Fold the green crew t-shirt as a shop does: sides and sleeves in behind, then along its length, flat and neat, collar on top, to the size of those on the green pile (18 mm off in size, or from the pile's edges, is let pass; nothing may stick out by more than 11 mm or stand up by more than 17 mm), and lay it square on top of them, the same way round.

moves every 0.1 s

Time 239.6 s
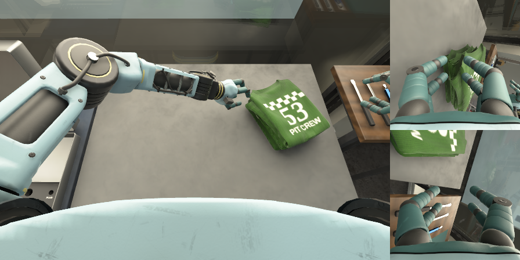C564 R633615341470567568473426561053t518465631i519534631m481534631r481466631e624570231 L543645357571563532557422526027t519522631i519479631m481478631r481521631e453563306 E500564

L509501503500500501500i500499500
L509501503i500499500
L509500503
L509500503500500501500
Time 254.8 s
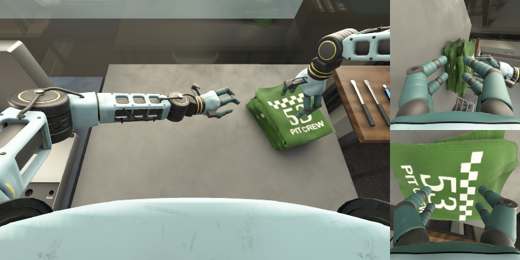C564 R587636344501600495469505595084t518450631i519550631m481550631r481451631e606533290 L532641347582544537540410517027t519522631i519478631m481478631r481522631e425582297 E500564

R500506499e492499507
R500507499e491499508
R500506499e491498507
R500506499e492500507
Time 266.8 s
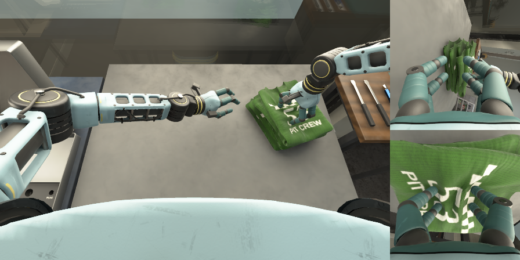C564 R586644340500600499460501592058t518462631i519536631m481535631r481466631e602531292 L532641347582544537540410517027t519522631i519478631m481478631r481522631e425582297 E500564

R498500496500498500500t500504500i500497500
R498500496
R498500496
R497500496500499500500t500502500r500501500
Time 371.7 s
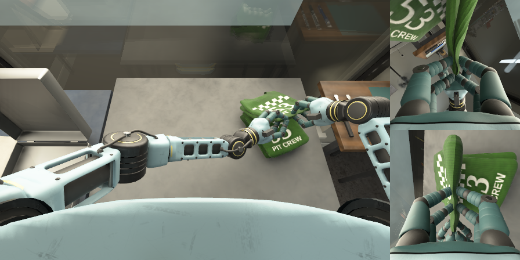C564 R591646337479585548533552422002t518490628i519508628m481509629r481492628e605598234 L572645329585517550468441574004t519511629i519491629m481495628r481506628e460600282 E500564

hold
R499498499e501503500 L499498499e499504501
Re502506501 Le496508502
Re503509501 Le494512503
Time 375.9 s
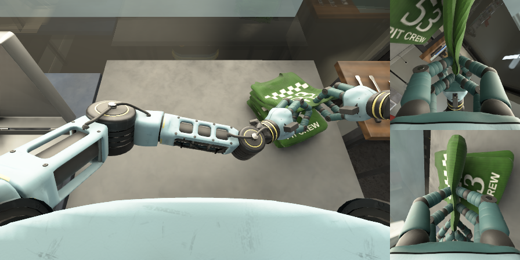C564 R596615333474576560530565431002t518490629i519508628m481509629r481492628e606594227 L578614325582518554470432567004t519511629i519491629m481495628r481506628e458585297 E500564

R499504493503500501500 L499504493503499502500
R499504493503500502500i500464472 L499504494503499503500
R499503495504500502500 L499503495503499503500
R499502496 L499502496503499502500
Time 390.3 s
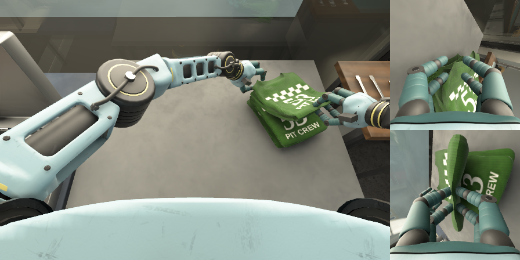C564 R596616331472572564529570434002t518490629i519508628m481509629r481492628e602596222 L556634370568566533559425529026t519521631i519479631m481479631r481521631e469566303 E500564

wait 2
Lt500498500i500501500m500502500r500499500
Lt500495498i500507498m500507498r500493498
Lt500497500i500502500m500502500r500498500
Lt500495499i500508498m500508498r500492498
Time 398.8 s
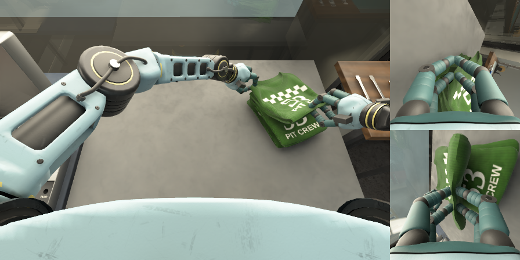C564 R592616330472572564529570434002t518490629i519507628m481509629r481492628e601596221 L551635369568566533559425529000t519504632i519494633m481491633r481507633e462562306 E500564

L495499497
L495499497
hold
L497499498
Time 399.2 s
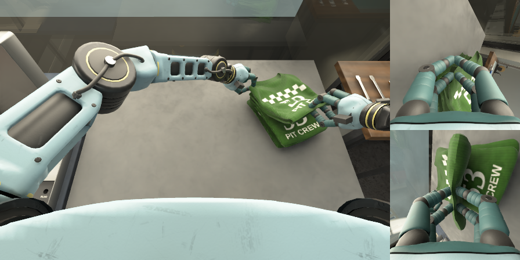C564 R592616330472572564529570434002t518490629i519507628m481509629r481492628e601596221 L550635368568566533559425529000t519504632i519494633m481491633r481507633e461561307 E500564

hold
L498499499
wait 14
Lt500486492i500521488m500522488r500478487
Lt500494496i500511493m500513493r500488493
Lt500505498i500499497m500501497r500500497
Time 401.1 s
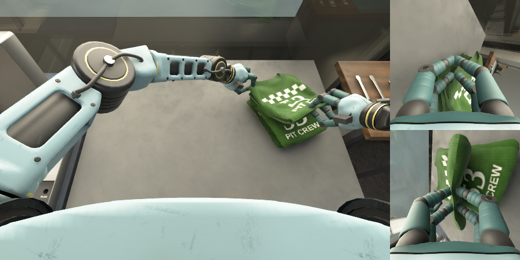C564 R592616330472572564529570434002t518490629i519507628m481509629r481492628e601596221 L550635368568566533559425529000t519505631i519493632m481492632r481507632e461561307 E500564

Lt500509500i500494499m500496499r500506499
Lt500507500m500495499r500506499
hold
Lm500498500r500502500
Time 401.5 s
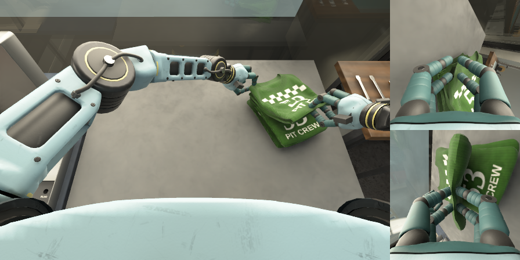C564 R592616330472572564529570434002t518490629i519507628m481509629r481492628e601596221 L550635368568566533559425529008t519512631i519488631m481487631r481513631e461561307 E500564

hold
Lt500502500i500498500m500498500r500502500
L499498499
L499497499t500503500i500497500m500497500r500503500
hold
L499497499t500503500i500496500m500497500r500503500
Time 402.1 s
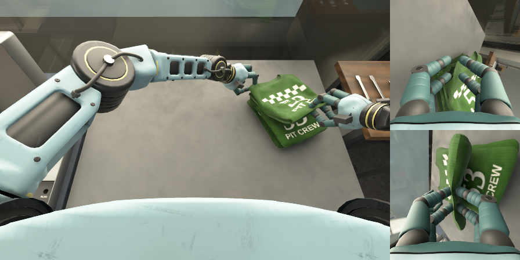C564 R592616330472572564529570434002t518490629i519507628m481509629r481492628e601596221 L550634368568566533559425529014t519515631i519485631m481484631r481516631e461561307 E500564

L499497499
Lt500504500i500496500m500497500r500504500
L499498499r500503500
L498498500m500497500r500503500
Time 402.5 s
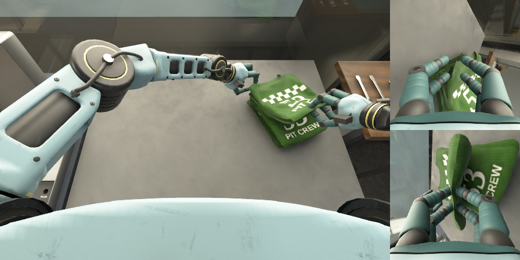C564 R592616330472572564529570434002t518490629i519507628m481509629r481492628e601596221 L550634368568566533559425529022t519519631i519481631m481481631r481519631e461560307 E500564

L498498501t500501500
L496498502t500502500i500498500m500498500r500502500
L495499502r500501500
L493499503t500502500i500498500m500498500r500502500
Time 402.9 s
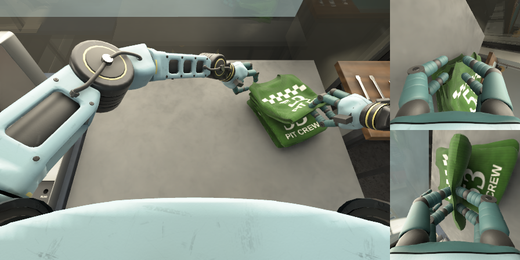C564 R592616330472572564529570434002t518490629i519507628m481509629r481492628e601596221 L549634369568566533559425529026t519521631i519479631m481479631r481521631e460561307 E500564

L493499503r500501500
L492498502t500501500i500498500m500498500r500502500
L492498501t500501500
L492498500t500503500i500497500m500497500r500503500
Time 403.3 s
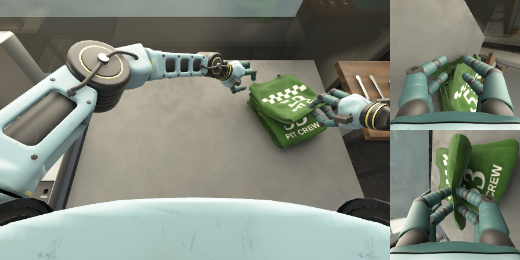C564 R592616330472572564529570434002t518490629i519507628m481509629r481492628e601596221 L547634370568566533559425529029t519523631i519477631m481477631r481523631e459561308 E500564

L492498498
L492497496t500504500i500496500m500496500r500504500
L491496495
L490494493t500504500i500495500m500495500r500505500
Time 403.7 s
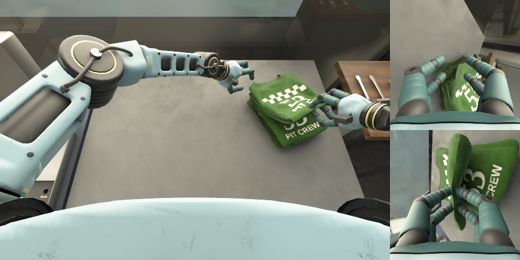C564 R592616330472572564529570434002t518490629i519507628m481509629r481492628e601596221 L544633370568566533559425529037t519527631i519474631m481474631r481527631e456559309 E500564

L490492493t500503500
L489492492t500505500i500495500m500495500r500505500
L490492493
L491492493t500505500i500495500m500495500r500505500
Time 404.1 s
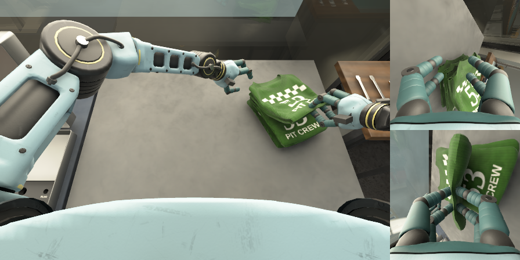C564 R592616330472572564529570434002t518490629i519507628m481509629r481492628e601596221 L541631368568566533559425529047t519532631i519469631m481469631r481531631e452554310 E500564

L493491493500501500500
L494489491499501501500t500505500i500494500m500494500r500505500
L496489489499502501500m500496500r500504500
L497487487t500505500i500494500m500494500r500506500
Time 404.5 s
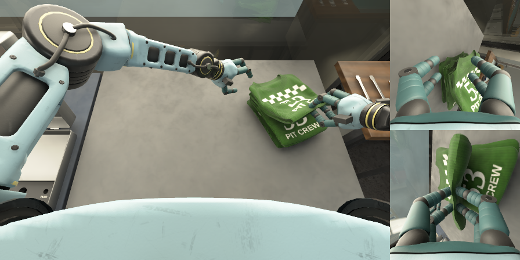C564 R592616330472572564529570434002t518490629i519507628m481509629r481492628e601596220 L540628366567566532560425528057t519537631i519464631m481464631r481536631e451549311 E500564

L498487486499501501500m500496500
L498486486499501501500t500505500i500495500m500494500r500506500
L499487485499501502500m500496500
L499488486t500505500i500494500m500494500r500506500
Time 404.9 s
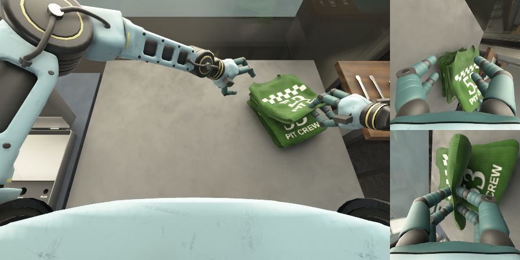C564 R592616330472572564529570434002t518490629i519507628m481509629r481492628e601596221 L539624362567567531561426528068t519542631i519458632m481458631r481542631e450541311 E500564

L499489487499502502500m500496500r500504500
L499491489t500505500i500494500m500494500r500505500
L499493491t500504500m500496500
L500495494500501501500
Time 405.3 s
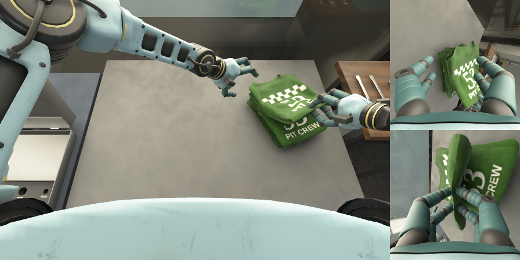C564 R592616330472572564529570434002t518490629i519507628m481509629r481492628e601596221 L539621358566569529563427528079t519548631i519453632m481452631r481547631e451536310 E500564

L500497496
hold
hold
hold
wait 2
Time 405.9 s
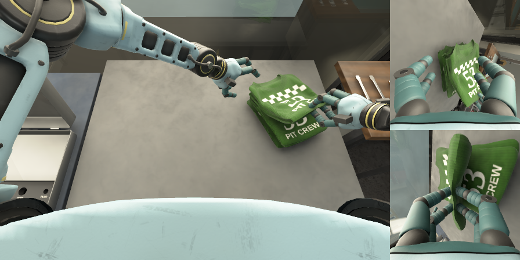C564 R592616330472572564529570434002t518490629i519507628m481509629r481492628e601596221 L539620357566569529564428528081t519548631i519452632m481452631r481548631e451535310 E500564

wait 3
R500501497502500501500
R500502496503500502500
R501503494505500502500
R501503494505500502500 L499499499
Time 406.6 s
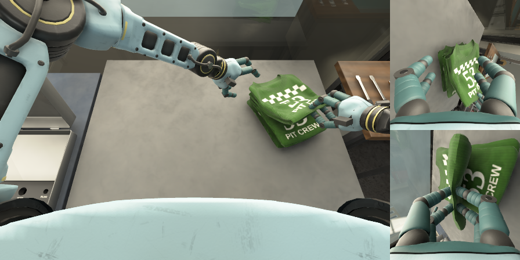C564 R593617329471570566528572436002t518490629i519507628m481509629r481492628e600597219 L539620357566569529564428528081t519548631i519452632m481452631r481548631e451535310 E500564

R501504494506500502500
R501504494505500502500
R501504494505500502500
R501504494505500503500
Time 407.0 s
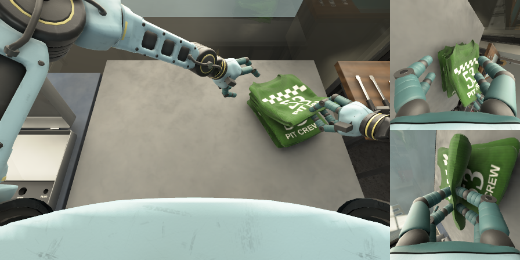C564 R593618328470565570526576440002t518489629i519507628m481508629r481492628e596598215 L540620358566569529564428528081t519549631i519452632m481452631r481548631e451535310 E500564

R501505494505500503500
R501505494505500503500
R501505494506501502500
R501505494506500502500
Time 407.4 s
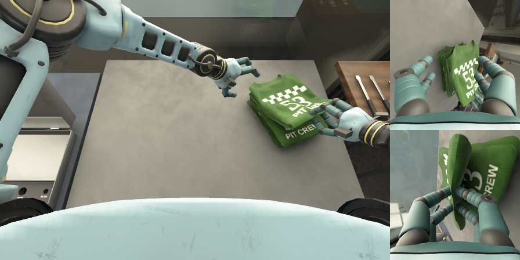C564 R594620326468560573524580445002t518489629i519507628m481508629r481492628e592598212 L540620358566569529564428528081t519549631i519452632m481452631r481548631e451535310 E500564

R501505494506500502500
R501505494507500503500
R501506494507500503500
R501507494507500503500
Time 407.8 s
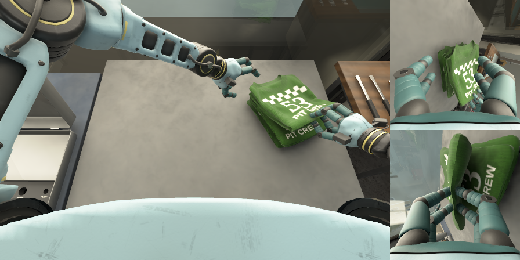C564 R594622325466554577521584451001t518489629i519507628m481508629r481492628e588599210 L540620358566569529564428528081t519549631i519452632m481452631r481548631e451535310 E500564

R501508494507500503500
R501509494508500503500e488502495
R501509493508500504500
R501509493508500504500
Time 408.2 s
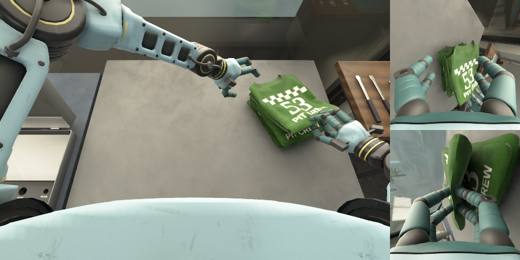C564 R595625323464546581518589458001t518489629i519507628m481508629r481492628e584600208 L540620358566569529564428528081t519549631i519452632m481452631r481548631e452535310 E500564

R502508493508500503500
R501508494508501503500
R501507495508500503500
R501507495507500503500
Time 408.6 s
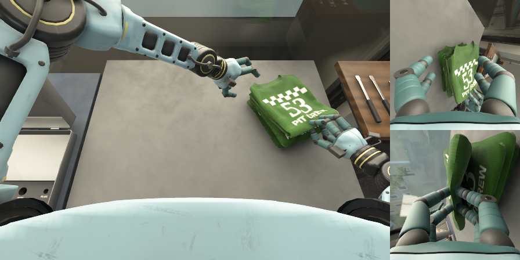C564 R596628321463537585515593466001t518489629i519506627m481508628r481491628e579602207 L540621358566569529564428528081t519549631i519452632m481452631r481548631e452535310 E500564

R501506495507500503500
R500505496507500503500
R500504497508500503500
R500502498507500503500
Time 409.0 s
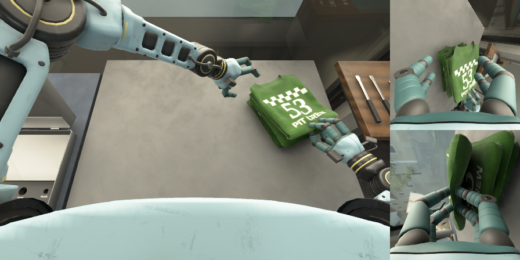C564 R596629320462529588512596473001t518489629i519506627m481508628r481491629e575604209 L540621358566569529564428528081t519549631i519452632m481452631r481548631e452535310 E500564

R500501498505500502500
hold
hold
R499499499501500500500i500466473
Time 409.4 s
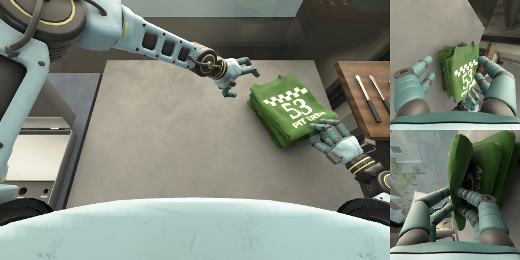C564 R596630320461525589510597477001t518489629i519506627m481508628r481491629e574605209 L540621358566569529564428528081t519549631i519452632m481452631r481548631e452535310 E500564

hold
hold
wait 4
R499500497501500501500
R500501496503500502500
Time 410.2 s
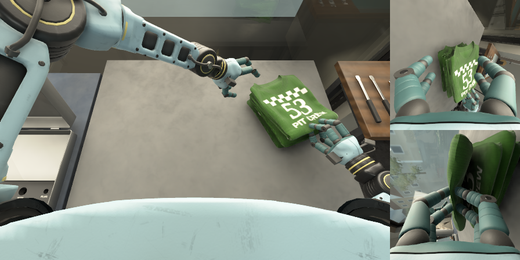C564 R596630320461524589510597478001t518489629i519506627m481508628r481491629e573605209 L540621358566569529564428528081t519549631i519452632m481452631r481548631e452535310 E500564

R500501495504500502500
R501502496504500502500
R501502496504500502500
R501502496504500502500
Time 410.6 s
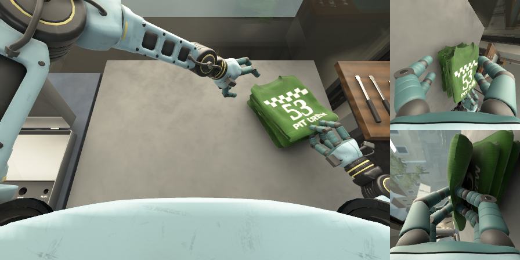C564 R597631319461519590507598482001t518489629i519506627m481508628r481491629e572605210 L540621358566569529564428528081t519549631i519452632m481452631r481548631e452535310 E500564

R500502496504500501500
R500502496504500501500
R500502496504500502500
R500503496504500502500
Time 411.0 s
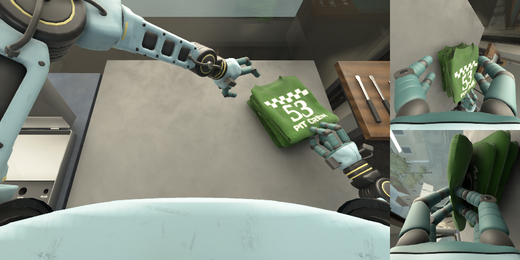C564 R597631318461515591506599486001t518489629i519506627m481508628r481491629e570606211 L540621358566569529564428528081t519549631i519452632m481452631r481548631e452535310 E500564

R500503497
R500504497
R500504497
R500504497
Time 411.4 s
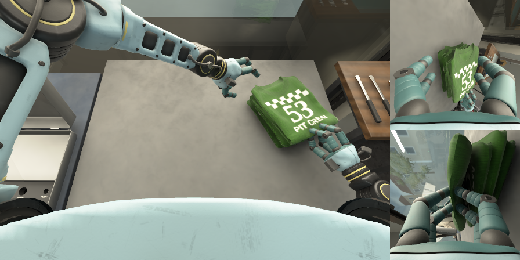C564 R597633317461512591504599488001t518489629i519506627m481508628r481491629e569607212 L540621358566569529564428528081t519549631i519452632m481452631r481548631e452535310 E500564

R500504497499500500500
R500504498
R500504498499500499500
hold
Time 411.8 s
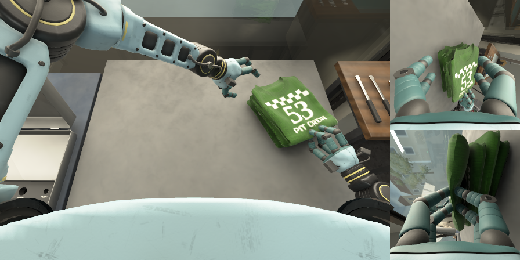C564 R598634317461513591505599487001t518489629i519506627m481508628r481491629e570607212 L540621358566569529564428528081t519549631i519452632m481452631r481548631e452535310 E500564

hold
hold
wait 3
R499499499500499500500t501525485i500469477m500466474r500534474
Rt501513494i500483491m500481489r500519489
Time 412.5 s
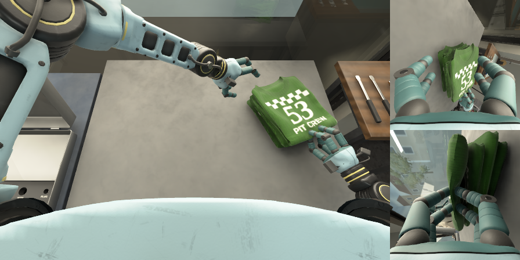C564 R598635317460514591505599487001t518489629i519506627m481508628r481491629e570607212 L540621358566569529564428528081t519549631i519452632m481452631r481548631e452535310 E500564

Rt500499500i500504502m500501500r500499500
Rt500494502i500512504m500509503r500491503
Rt500493502i500513504m500511503r500490503
Ri500511503m500510503r500491503
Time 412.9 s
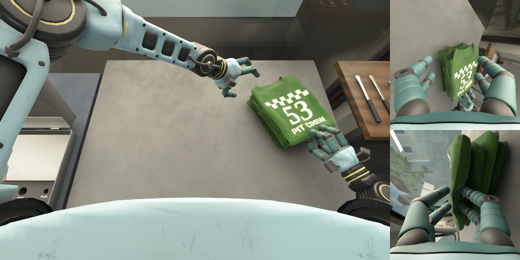C564 R598635317460514591505599487018t518482631i519517631m481517631r481483631e570607212 L540621358566569529564428527081t519549631i519452632m481452631r481548631e452535310 E500564

Rt500498501i500504501m500504501r500496501
Rt500498500i500502500m500502500r500498500
hold
hold
hold
Rt500499500i500502500m500502500r500498500
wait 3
R499499499t500498500i500502500m500503500r500498500
hold
